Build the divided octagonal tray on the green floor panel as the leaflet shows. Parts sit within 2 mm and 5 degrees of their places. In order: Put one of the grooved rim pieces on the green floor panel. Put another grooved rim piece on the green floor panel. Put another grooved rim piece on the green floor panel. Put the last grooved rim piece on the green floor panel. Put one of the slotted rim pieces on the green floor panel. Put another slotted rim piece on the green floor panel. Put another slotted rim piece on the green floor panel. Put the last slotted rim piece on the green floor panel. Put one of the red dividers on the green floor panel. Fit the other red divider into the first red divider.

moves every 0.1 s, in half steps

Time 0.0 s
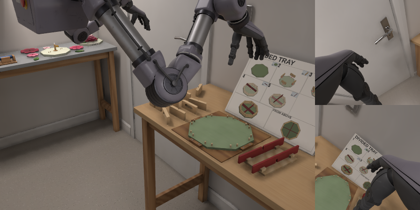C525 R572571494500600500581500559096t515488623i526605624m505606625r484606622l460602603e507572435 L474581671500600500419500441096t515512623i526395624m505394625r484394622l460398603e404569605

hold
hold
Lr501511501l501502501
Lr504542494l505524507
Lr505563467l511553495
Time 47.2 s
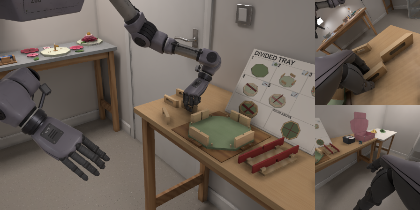C525 R456605407528586542583500444096t515488623i526605624m505606625r484606622l460602603e357580447 L537645553500600500580500560012t515469625i521442626m505442625r489460566l473462559e486567575

Lt501484495i500504498m500507497r500500498l500500498
L500498500t502476492i499508497m500511496r500500497
L500488500t502477491i499511496m500512494r500500497l500500497
L502472501r500500497
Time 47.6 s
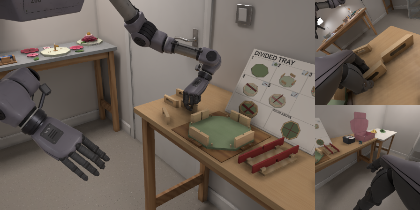C525 R456605407528586542583500444096t515488623i526605624m505606625r484606622l460602603e357580447 L537643553500600500580500560008t515465624i522441625m505443626r489460563l473462556e486566576

L507450497500494500500m500513494r500500497l500500498
L514434490500484500500m500512494r500500497l500500498
L528442476500468500500r500500497l500500498
L540462462499452502500
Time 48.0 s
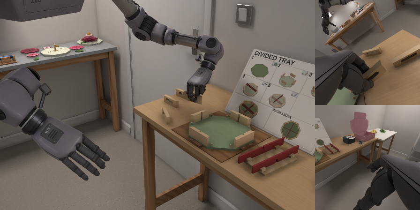C525 R456605407528586542583500444096t515488623i526605624m505606625r484606622l460602603e357580447 L541631550500600501568499573008t515465624i522441625m505443625r489460559l473462554e486562583

L551482452497440501500r500499497l500499498
L556494448497434501500
L556500448498434499500
L557502447498434499500t502479492r500499499l500499499
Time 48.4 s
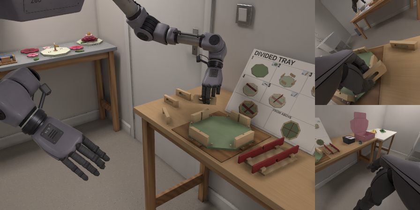C525 R456605407528586542583500444096t515488623i526605624m505606625r484606622l460602603e357580447 L553630538499600500526500596008t515465624i522441625m505443625r488459557l473461552e488562582

L557502447498432499500
L559502448498432499500
L559500448498432499500
L557502447499432497500
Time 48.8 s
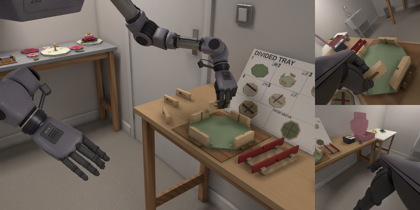C525 R456605407528586542583500444096t515488623i526605624m505606625r484606622l460602603e357580447 L566630527499600498475501597008t515465624i521441625m505443625r488458556l472461552e487565575

L556502448499434497500
L556502448499434497500
L560500446501432498500
L558500445501432498500
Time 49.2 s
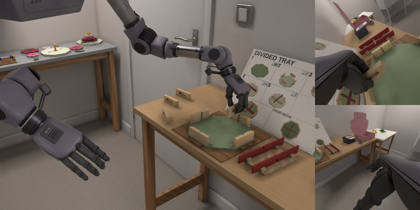C525 R456605407528586542583500444096t515488623i526605624m505606625r484606622l460602603e357580447 L579630516500600498432502573008t515465624i521441625m505443625r488458556l472461552e486571561

L558502445501430498500
L556502448502434497500
L553502449502438497500
L547506455502444497500
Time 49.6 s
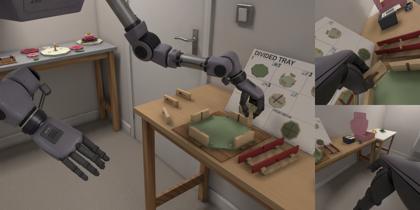C525 R456605407528586542583500444096t515488623i526605624m505606625r484606622l460602603e357580447 L591630505502600497406502533008t515465624i521441625m505443625r488458556l472461552e490572540

L534520467502458497500
L519534479501476498500
L507536490503490499500
L501528496
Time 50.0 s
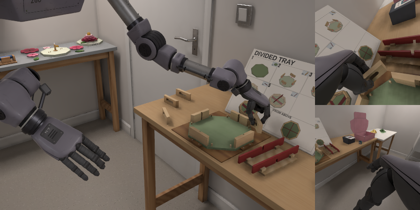C525 R456605407528586542583500444096t515488623i526605624m505606625r484606622l460602603e357580447 L595636501502600499401503517008t515465624i521441625m505443625r488458556l472461552e494567529

L498516499
hold
hold
hold
L492500502501506498500
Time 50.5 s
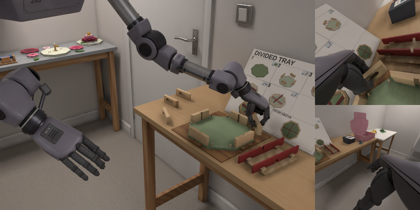C525 R456605407528586542583500444096t515488623i526605624m505606625r484606622l460602603e357580447 L594637501503600499402503517008t515465624i521441625m505443625r488458556l472461552e494567528

L483502503501512496500
L478504504501512496500
L481502504501508498500
L486500503500504500500
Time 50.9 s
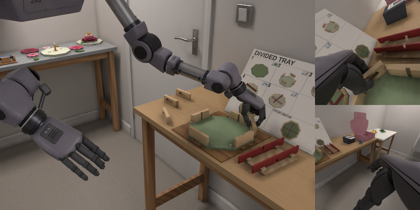C525 R456605407528586542583500444096t515488623i526605624m505606625r484606622l460602603e357580447 L590638502505600500403505525008t515465624i521441625m505443625r488458556l472461552e490571532

L492504502
L497508501
L498510499
L501510498
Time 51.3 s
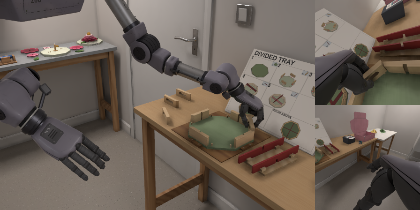C525 R456605407528586542583500444096t515488623i526605624m505606625r484606622l460602603e357580447 L589639502505600499403505525008t515465624i521441625m505443625r488458556l472461552e489571532

L500514500m500513493r500499499l500499499
L500514500
L500510500
L500506500
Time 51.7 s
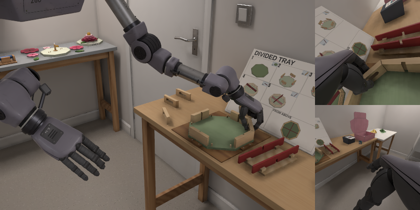C525 R456605407528586542583500444096t515488623i526605624m505606625r484606622l460602603e357580447 L589642502505600499403505525008t515465624i521441625m505443625r488457555l472460551e490571531

hold
hold
L500500500t502481493i499510496m500512494
Lt501491498i500505499m500505498
Lt500501500i500499500m500499500
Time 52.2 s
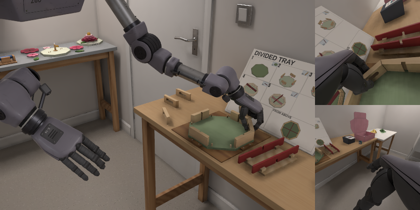C525 R456605407528586542583500444096t515488623i526605624m505606625r484606622l460602603e357580447 L589642502505600499403505525009t515466624i521441625m505443625r488457555l472460551e490571531

hold
L499500502i500499500
L499498502t500500499i500499500m500499500
L500488500t500501500i500498500m500498500
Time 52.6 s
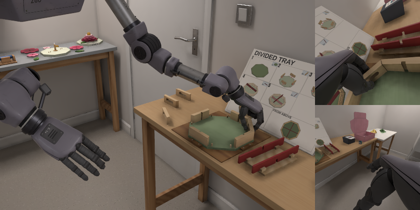C525 R456605407528586542583500444096t515488623i526605624m505606625r484606622l460602603e357580447 L589642502505600499403505525013t515468624i522439625m505441626r488457555l472460551e489571531

L500476500t500505500i501495500m500493500r500501502l500501501
L497454505t500509500i501492500m500490500r500501505l500501504
L488440511500496500500i501492500m500490500r500501505l500501504
L467450531500488500500r500501505l500501505
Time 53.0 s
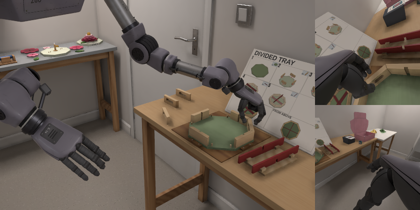C525 R456605407528586542583500444096t515488623i526605624m505606625r484606622l460602603e357580447 L588633503505600499403505524029t515475624i522432625m505431626r488458560l473461554e486573535

L445466550501482503500r500501505l500501504
L426486568501476503500r500501505l500501504
L416496579501470503500r500501503
L407502585501468503500
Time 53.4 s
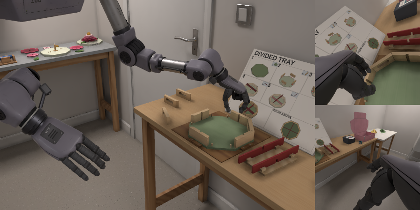C525 R456605407528586542583500444096t515488623i526605624m505606625r484606622l460602603e357580446 L573628517504600500400504507033t515477624i523429625m505429626r489460565l473462559e471580550

L409502586499468502500
L409502586499468502500
L410502584501468503500
L407504585501468503500
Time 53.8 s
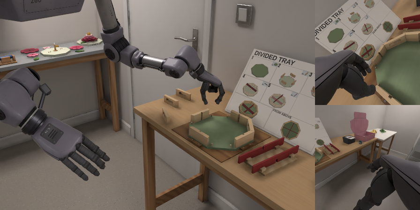C525 R456605407528586542583500444096t515488623i526605624m505606625r484606622l460602603e357580446 L553628535503600501402503483033t515477624i523429625m505429626r489460566l473462559e454580568

L407502585501468503500
L406502587501468503500
L408502588501468503500
L408502588499468502500
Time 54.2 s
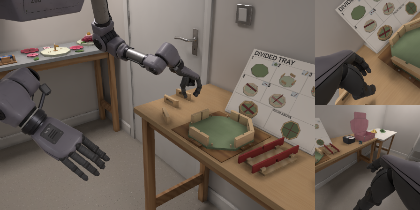C525 R456605407528586542583500444096t515488623i526605624m505606625r484606622l460602603e357580446 L533628554502600501408502460033t515477624i523429625m505429626r489460566l473462559e440572586

L412504581499470502500
L421514572501472503500
L437524559499478502500
L460526538499486502500
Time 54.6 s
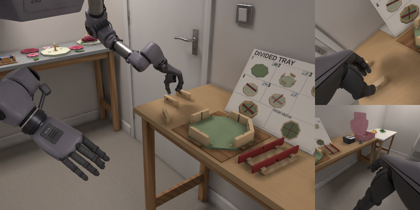C525 R456605407528586542583500444096t515488623i526605624m505606625r484606622l460602603e357580447 L516631569501600500419501442033t515477624i523429625m505429626r489460566l473462559e430561600

L479522520501492503500
L494512506
L499504502500500500500
hold
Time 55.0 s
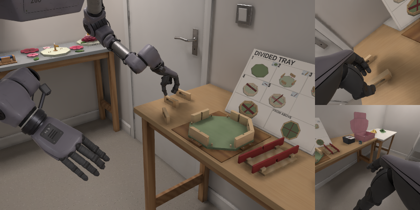C525 R456605407528586542583500444096t515488623i526605624m505606625r484606622l460602603e357580447 L514634572500600500421500439033t515477624i523429625m505429626r489460566l473462559e428560600

L500500500
L499502497i500502500m500502500
L500514500500498500500t500496501i500505500m500506500
L500526500
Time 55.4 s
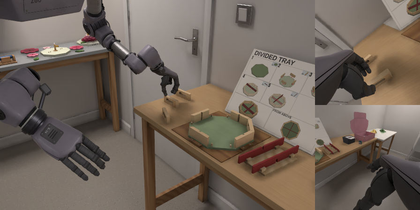C525 R456605407528586542583500444096t515488623i526605624m505606625r484606622l460602603e357580447 L513635572500600500421500439030t515476624i522431625m505431626r489460566l473462559e428561599

L500538500t500496500i500505500m500506500
L498546499t500494500i500505500m500506500
L500538500i500505500m500506500
L500524500t500495500i500505500m500506500
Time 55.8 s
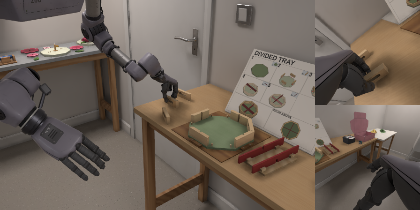C525 R456605407528586542583500444096t515488623i526605624m505606625r484606622l460602603e357580447 L513643572500600500421500439016t515470625i522438625m505439626r489460566l473462559e427565594

L500512500t500495500i500505500m500506500
Lt500495500i499505500m500506500
Lt500500499m500501500
Lt501490497i500504498m500505497
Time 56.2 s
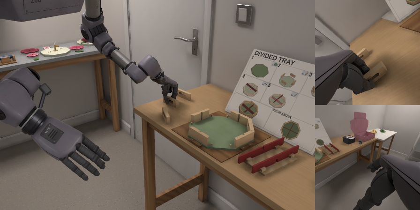C525 R456605407528586542583500444096t515488623i526605624m505606625r484606622l460602603e357580447 L513645572500600500421500439011t515469625i521442626m505443627r489460566l473462559e426566593

Lt502481493i499507496m500508495r500500497l500500498
Lt502475491i499510496m500511494
Lr500500497l500500498
L500498500i499511496r500500497l500500498
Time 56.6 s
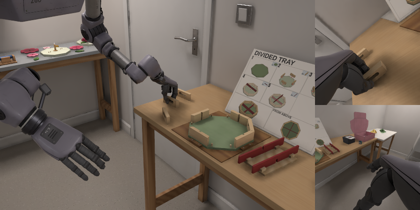C525 R456605407528586542583500444096t515488623i526605624m505606625r484606622l460602603e357580447 L513645572500600500421500439008t515466624i521442625m505443625r489460563l473462557e426566593

L500490500l500500498
L502476501r500500497l500500498
L507456497499498502500
L514440490500494500500r500499497l500499498
